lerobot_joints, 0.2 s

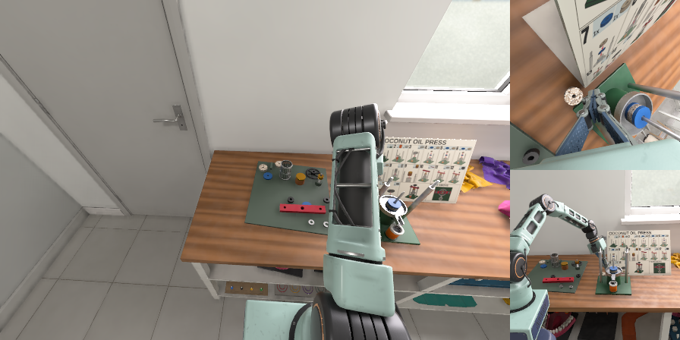R joints 6 64 -29 70 1 50 2, 558 -338 68, -16 -38 -91, -36 -84 41, 0. Torso joints 399. Base. Camera 1 139 737, 70 4 -71, 6 -100 0
{"j1.pos": 6.2, "j2.pos": 63.7, "j3.pos": -28.7, "j4.pos": 70.3, "j5.pos": 1.5, "j6.pos": 50.4, "j7.pos": 1.9, "grip.pos": 0, "t1.pos": 398.8, "forward.pos": 0.0, "left.pos": 0.0, "turn_left.pos": 0.0}

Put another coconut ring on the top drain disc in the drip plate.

{"j1.pos": 6.0, "j2.pos": 64.7, "j3.pos": -28.5, "j4.pos": 70.2, "j5.pos": 1.3, "j6.pos": 49.6, "j7.pos": 2.1, "grip.pos": 1, "t1.pos": 398.8, "forward.pos": -0.1, "left.pos": -0.1, "turn_left.pos": 0.0}
